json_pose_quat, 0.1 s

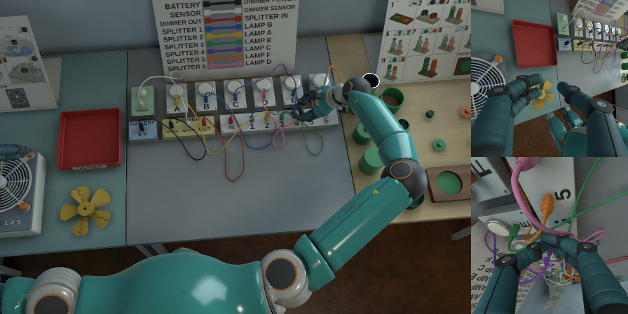R 601 -364 71, 26 50 -83, -96 24 -16, 0, tips 0 -8 144, 12 -2 142, -12 12 147. L 435 361 278, 32 -47 -82, -16 -88 44, 21, tips 0 20 146, 12 -18 147, -12 -19 147. Base. Camera -19 -120 1270, 37 -3 -93, -8 -100 0
{"right": {"position": [0.601, -0.364, 0.071], "rotation": [0.270, -0.604, 0.741, 0.114], "gripper": 0.000, "thumb": [0.000, -0.008, 0.144], "index": [0.012, -0.002, 0.142], "middle": [-0.012, 0.012, 0.147]}, "left": {"position": [0.435, 0.361, 0.278], "rotation": [0.240, 0.953, -0.039, 0.179], "gripper": 0.021, "thumb": [0.000, 0.020, 0.146], "index": [0.012, -0.018, 0.147], "middle": [-0.012, -0.019, 0.147]}, "base": [0.000, 0.000, 0.000]}

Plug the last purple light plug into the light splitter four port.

{"right": {"position": [0.595, -0.371, 0.068], "rotation": [0.270, -0.604, 0.741, 0.113], "thumb": [0.000, 0.001, 0.140], "index": [0.012, -0.001, 0.143], "middle": [-0.012, 0.000, 0.143]}, "left": {"thumb": [0.000, 0.021, 0.145], "middle": [-0.012, -0.019, 0.146]}}
